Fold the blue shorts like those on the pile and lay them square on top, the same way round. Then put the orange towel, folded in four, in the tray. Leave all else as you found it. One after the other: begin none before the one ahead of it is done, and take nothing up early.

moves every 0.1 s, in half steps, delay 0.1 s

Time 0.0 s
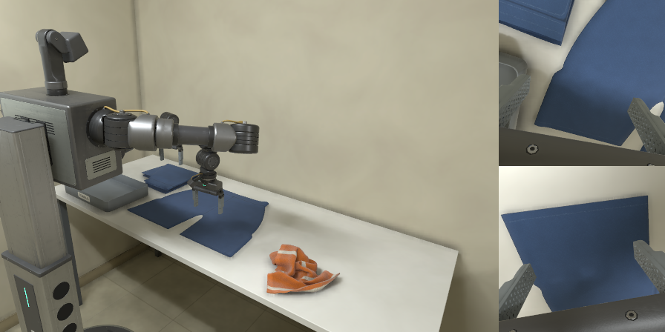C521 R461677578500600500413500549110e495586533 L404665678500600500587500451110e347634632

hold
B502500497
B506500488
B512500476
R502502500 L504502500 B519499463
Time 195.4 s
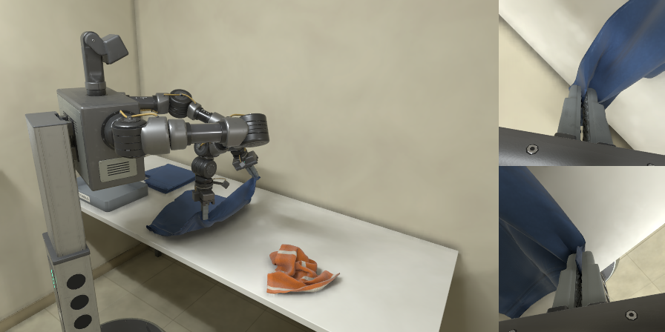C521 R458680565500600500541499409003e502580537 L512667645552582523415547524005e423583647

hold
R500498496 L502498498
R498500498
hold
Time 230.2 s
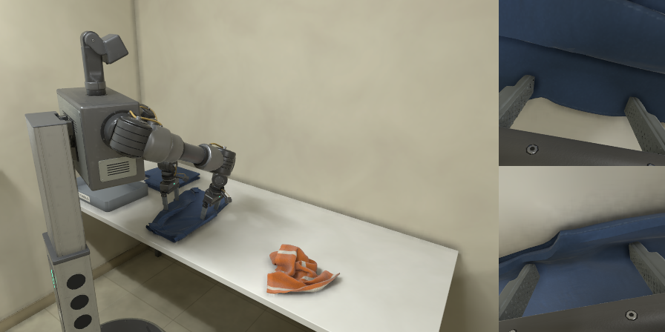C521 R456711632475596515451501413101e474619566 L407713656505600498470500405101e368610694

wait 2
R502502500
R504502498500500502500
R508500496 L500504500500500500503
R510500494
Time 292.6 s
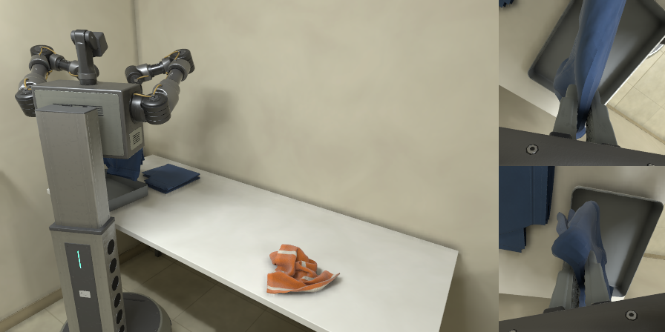C521 R361632685493600501475500403008e420542691 L316632697507600498475500403010e250544703

B515499426
B514499434
B512499442
B510499450
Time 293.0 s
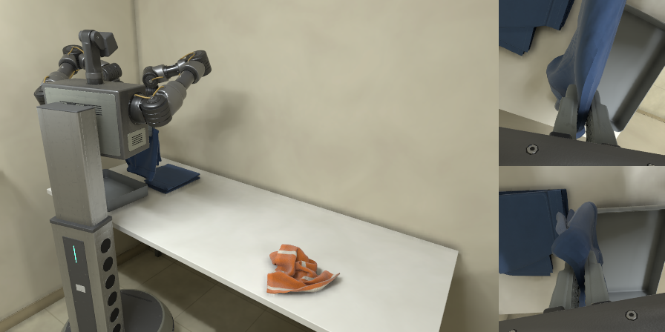C521 R383632685493600503454500411008e444542674 L342632706506600497454500411010e283544730

R496498500 B508499460
L496498498 B506499472
B503499485
R496498500
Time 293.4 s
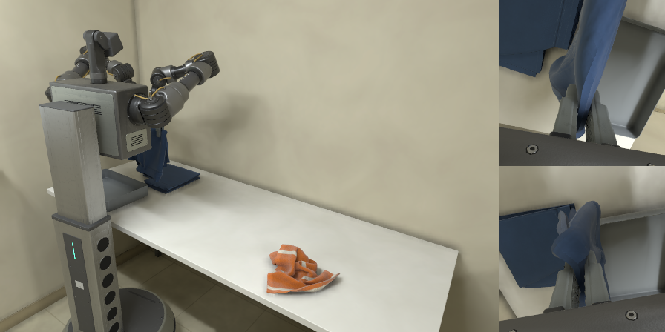C521 R391632683494600503447500415008e450542668 L352632708506600496447500416010e295544736

L494498500
hold
hold
hold
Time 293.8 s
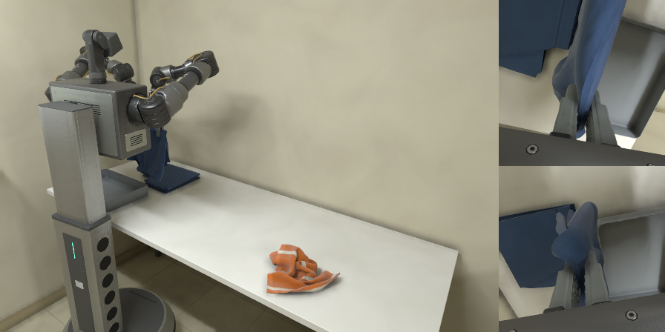C521 R390632683494600503446500416008e450542668 L351632708506600496446500416010e295544737

hold
hold
hold
hold
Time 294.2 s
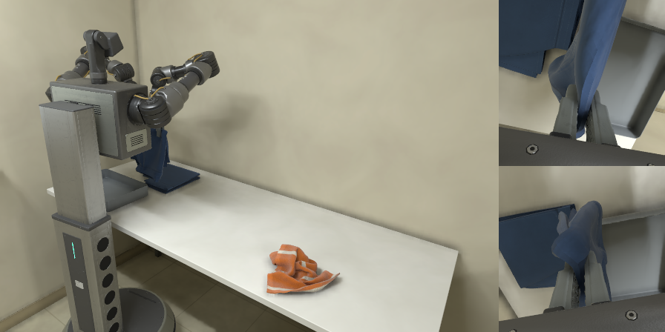C521 R390632683494600503446500416008e450542668 L351632708506600496446500416010e295544737

B500500500
hold
hold
hold
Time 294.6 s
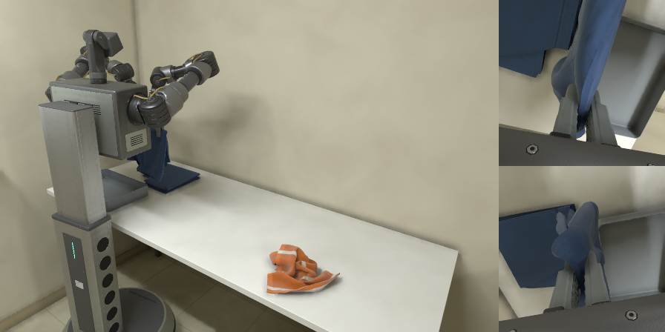C521 R390632683494600503446500416008e450542668 L351632708506600496446500416010e295544737

hold
hold
hold
hold
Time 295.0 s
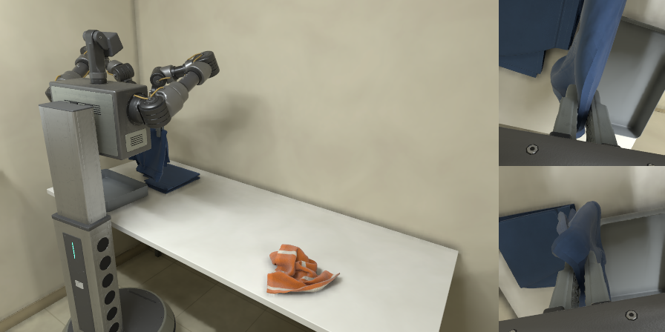C521 R390632683494600503446500416008e450542668 L351632708506600496446500416010e295544737

hold
hold
hold
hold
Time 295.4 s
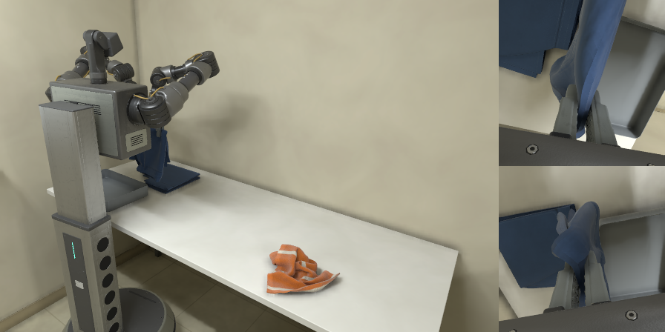C521 R390632683494600503446500416008e450542668 L351632708506600496446500416010e295544737

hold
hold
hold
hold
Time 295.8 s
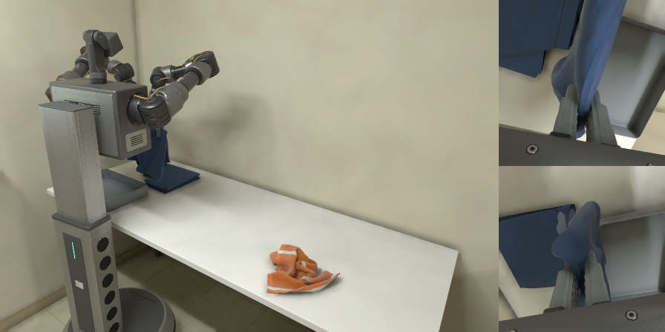C521 R390632683494600503446500416008e450542668 L351632708506600496446500416010e295544737

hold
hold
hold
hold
